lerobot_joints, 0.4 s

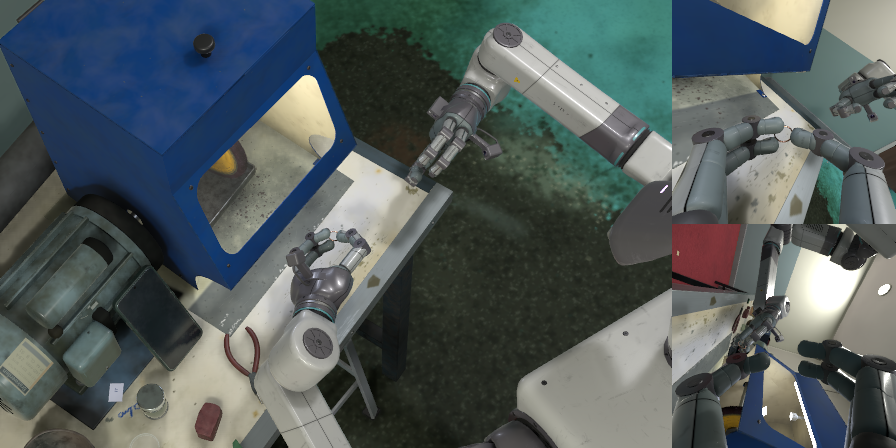R joints 54 13 -27 63 124 -99 -105, 585 -9 132, -47 88 8, -32 -26 91, 27, tips 0 -22 130, 12 21 131, -12 22 131. L joints 3 11 2 109 -112 47 -122, 595 135 74, 73 -63 -27, -48 -75 44, 8, tips 0 15 130, 12 -8 131, -12 -12 130. Torso joints 188. Camera -129 520 1541, 44 -23 -87, -52 -86 -3
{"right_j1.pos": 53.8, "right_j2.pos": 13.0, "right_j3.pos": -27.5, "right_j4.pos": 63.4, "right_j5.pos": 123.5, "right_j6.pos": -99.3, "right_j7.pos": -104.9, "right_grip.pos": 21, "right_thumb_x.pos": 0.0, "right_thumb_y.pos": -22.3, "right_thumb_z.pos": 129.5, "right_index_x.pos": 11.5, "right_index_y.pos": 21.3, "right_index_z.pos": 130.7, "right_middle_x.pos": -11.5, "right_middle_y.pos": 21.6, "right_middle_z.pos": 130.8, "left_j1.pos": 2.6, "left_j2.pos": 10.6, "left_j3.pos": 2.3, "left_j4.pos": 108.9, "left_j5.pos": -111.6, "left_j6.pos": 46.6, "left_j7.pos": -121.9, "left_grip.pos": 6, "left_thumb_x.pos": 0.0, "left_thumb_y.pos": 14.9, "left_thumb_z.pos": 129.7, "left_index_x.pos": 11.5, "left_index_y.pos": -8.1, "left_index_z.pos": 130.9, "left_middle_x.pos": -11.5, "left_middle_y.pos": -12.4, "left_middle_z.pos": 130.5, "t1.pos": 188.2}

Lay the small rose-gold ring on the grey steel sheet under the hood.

{"right_j1.pos": 54.0, "right_j2.pos": 13.7, "right_j3.pos": -28.0, "right_j4.pos": 63.7, "right_j5.pos": 124.4, "right_j6.pos": -99.2, "right_j7.pos": -104.9, "right_grip.pos": 21, "right_thumb_x.pos": 0.0, "right_thumb_y.pos": -23.2, "right_thumb_z.pos": 129.3, "right_index_x.pos": 11.5, "right_index_y.pos": 21.1, "right_index_z.pos": 130.8, "right_middle_x.pos": -11.5, "right_middle_y.pos": 22.2, "right_middle_z.pos": 130.8, "left_j1.pos": 2.3, "left_j2.pos": 11.6, "left_j3.pos": 1.6, "left_j4.pos": 111.6, "left_j5.pos": -126.0, "left_j6.pos": 42.0, "left_j7.pos": -123.9, "left_grip.pos": 0, "left_thumb_x.pos": 0.0, "left_thumb_y.pos": 11.9, "left_thumb_z.pos": 128.3, "left_index_x.pos": 11.5, "left_index_y.pos": -6.2, "left_index_z.pos": 129.8, "left_middle_x.pos": -11.5, "left_middle_y.pos": -9.8, "left_middle_z.pos": 129.5, "t1.pos": 187.9}
